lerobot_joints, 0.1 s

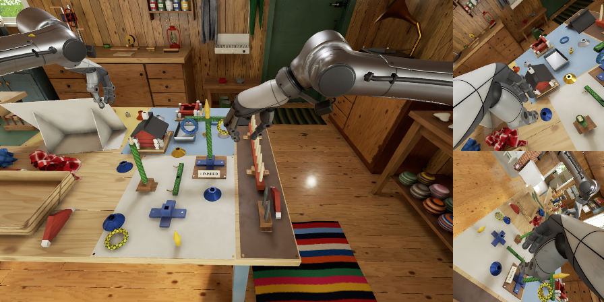R joints 89 64 -66 124 101 -48 -16, 569 -48 363, 27 10 -96, -4 99 10, 27, tips 15 29 134, 25 72 136, 7 72 135, -11 44 71. L joints 90 71 -79 83 86 -65 36, 769 397 362, -8 0 -100, -100 -1 8, 26, tips 15 -29 134, 26 -72 135, 7 -72 135, -11 -44 71. Torso joints 714. Base. Head 0 38. Camera 142 -1 645, 79 0 -62, 0 -100 0
{"right_j1.pos": 88.5, "right_j2.pos": 64.5, "right_j3.pos": -66.0, "right_j4.pos": 123.8, "right_j5.pos": 101.0, "right_j6.pos": -47.8, "right_j7.pos": -16.1, "right_grip.pos": 26, "right_thumb_x.pos": 15.0, "right_thumb_y.pos": 29.0, "right_thumb_z.pos": 134.1, "right_index_x.pos": 25.2, "right_index_y.pos": 71.7, "right_index_z.pos": 135.8, "right_middle_x.pos": 7.0, "right_middle_y.pos": 72.3, "right_middle_z.pos": 135.1, "right_ring_x.pos": -10.6, "right_ring_y.pos": 43.6, "right_ring_z.pos": 71.4, "left_j1.pos": 90.2, "left_j2.pos": 70.7, "left_j3.pos": -78.7, "left_j4.pos": 83.4, "left_j5.pos": 85.6, "left_j6.pos": -65.4, "left_j7.pos": 35.6, "left_grip.pos": 25, "left_thumb_x.pos": 15.1, "left_thumb_y.pos": -29.4, "left_thumb_z.pos": 133.8, "left_index_x.pos": 26.1, "left_index_y.pos": -71.7, "left_index_z.pos": 135.2, "left_middle_x.pos": 6.7, "left_middle_y.pos": -72.2, "left_middle_z.pos": 134.8, "left_ring_x.pos": -10.7, "left_ring_y.pos": -43.9, "left_ring_z.pos": 71.0, "t1.pos": 713.7, "forward.pos": 0.0, "left.pos": 0.0, "turn_left.pos": 0.0, "pan.pos": 0.0, "tilt.pos": 37.7}

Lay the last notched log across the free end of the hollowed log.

{"right_j1.pos": 88.6, "right_j2.pos": 64.4, "right_j3.pos": -66.0, "right_j4.pos": 123.8, "right_j5.pos": 100.9, "right_j6.pos": -47.8, "right_j7.pos": -16.0, "right_grip.pos": 26, "right_thumb_x.pos": 14.8, "right_thumb_y.pos": 28.9, "right_thumb_z.pos": 134.1, "right_index_x.pos": 25.3, "right_index_y.pos": 71.7, "right_index_z.pos": 135.8, "right_middle_x.pos": 7.0, "right_middle_y.pos": 71.6, "right_middle_z.pos": 135.0, "right_ring_x.pos": -10.6, "right_ring_y.pos": 43.6, "right_ring_z.pos": 71.5, "left_j1.pos": 90.2, "left_j2.pos": 70.7, "left_j3.pos": -78.7, "left_j4.pos": 83.4, "left_j5.pos": 85.6, "left_j6.pos": -65.3, "left_j7.pos": 35.5, "left_grip.pos": 25, "left_thumb_x.pos": 15.6, "left_thumb_y.pos": -29.2, "left_thumb_z.pos": 133.9, "left_index_x.pos": 26.0, "left_index_y.pos": -71.8, "left_index_z.pos": 135.2, "left_middle_x.pos": 6.6, "left_middle_y.pos": -72.3, "left_middle_z.pos": 134.8, "left_ring_x.pos": -10.7, "left_ring_y.pos": -44.2, "left_ring_z.pos": 70.3, "t1.pos": 713.7, "forward.pos": 2.3, "left.pos": 60.6, "turn_left.pos": 0.0, "pan.pos": -0.1, "tilt.pos": 37.8}
